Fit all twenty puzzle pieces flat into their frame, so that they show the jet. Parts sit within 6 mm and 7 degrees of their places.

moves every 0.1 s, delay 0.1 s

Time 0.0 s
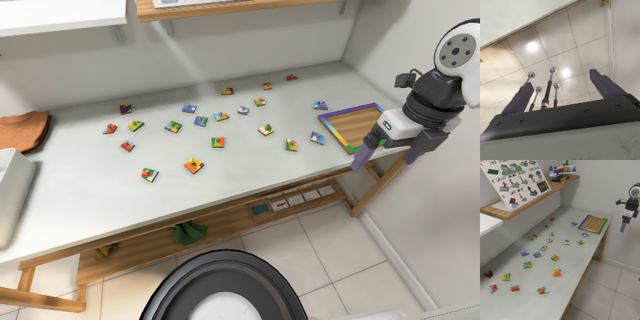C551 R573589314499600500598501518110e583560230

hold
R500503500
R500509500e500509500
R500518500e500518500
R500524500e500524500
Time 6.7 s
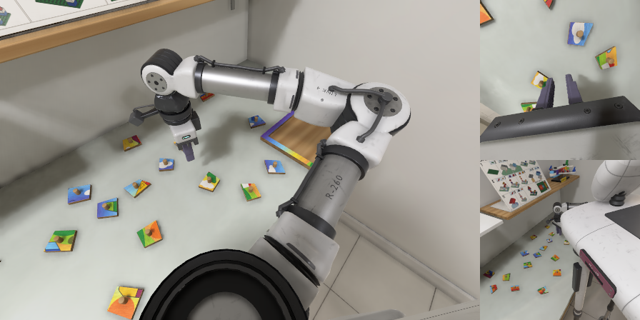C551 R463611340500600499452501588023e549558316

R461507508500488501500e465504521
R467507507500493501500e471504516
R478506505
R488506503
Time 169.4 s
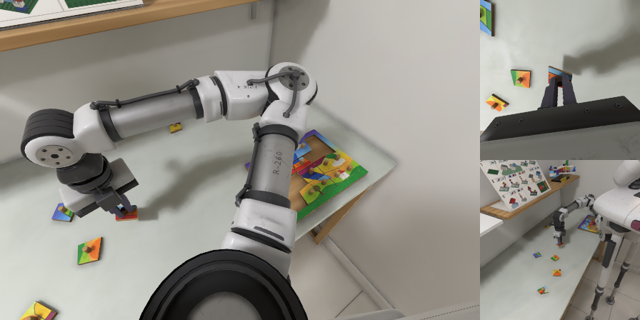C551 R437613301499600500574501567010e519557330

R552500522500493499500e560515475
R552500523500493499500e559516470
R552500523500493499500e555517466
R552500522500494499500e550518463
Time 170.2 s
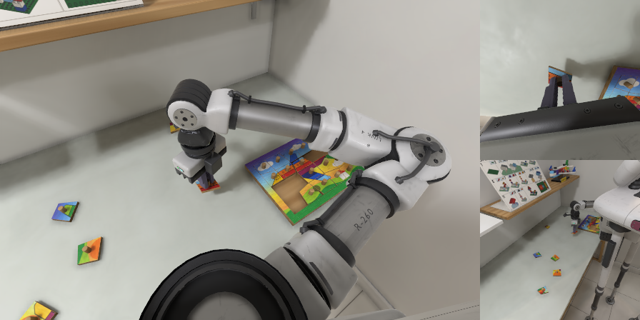C551 R482613320500600499559501581010e566569302

R552500523501493500500e525496456
R552500522500493499500e520493460
R552500522500493499500e515502467
R551500522500493499500e513506471
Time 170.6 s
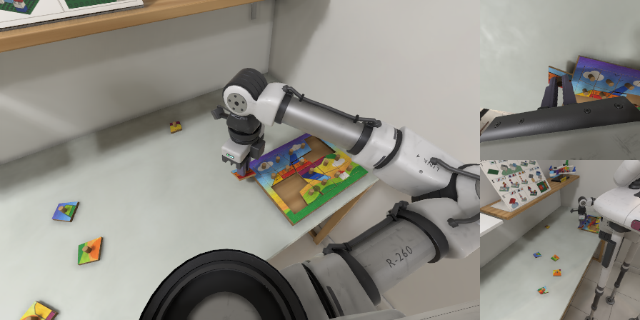C551 R504613329499600499550501586010e578568283

R551500522500493500500e509492472
R551500521500493500500e507490475
R552499522501493499500e505498482
R551500522500494499500e504503488
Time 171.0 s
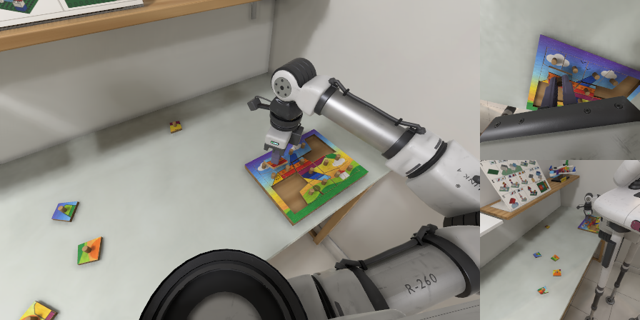C551 R527613339499600499541501591010e582567271

R550501522500495499500e502504494
R548502521e502505495
R541505517500498500500e501505498
R531508513
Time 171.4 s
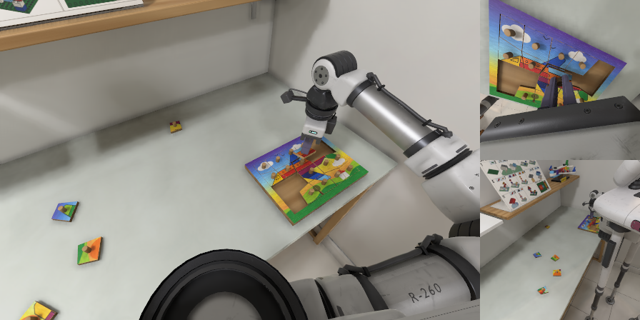C551 R548614348499600499536501593010e583569267

R518509509
R507509505
R502506502
hold
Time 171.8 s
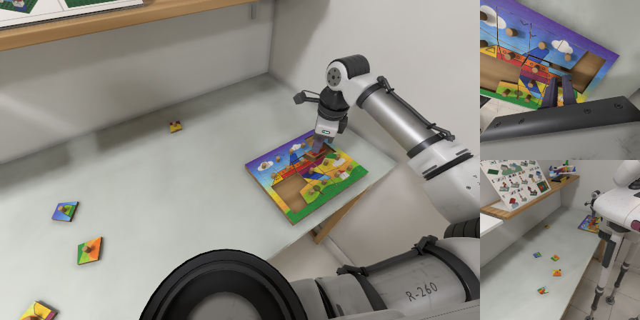C551 R555617351499600499535501594010e583571267

hold
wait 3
R500504500
R499508500
R499510500
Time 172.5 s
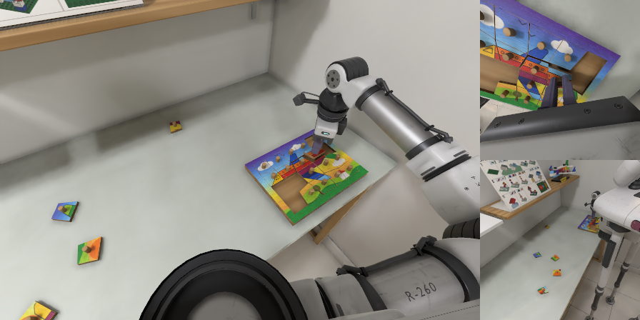C551 R555619351499600499535501594010e583572267

R500510500
R500508500
R499505500
R499503499
